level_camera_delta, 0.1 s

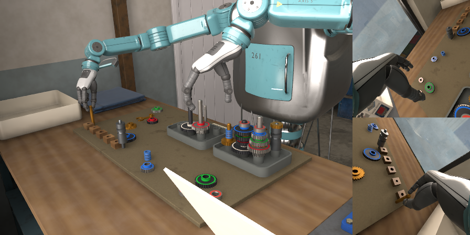R -347 337 1105, 0 100 0, -34 0 -94, 9, tips 15 30 124, 15 64 125, 7 44 74. L 65 214 692, 0 100 1, 95 -1 32, 79, tips 15 0 124, 24 -94 125, 6 -94 125. Base. Camera 1227, -2 34 94, 100 6 0

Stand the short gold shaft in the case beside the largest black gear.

R500504499500500500494t500503500i500495500m500500500 L500500500t500500500i500500501m500500500 B500500500
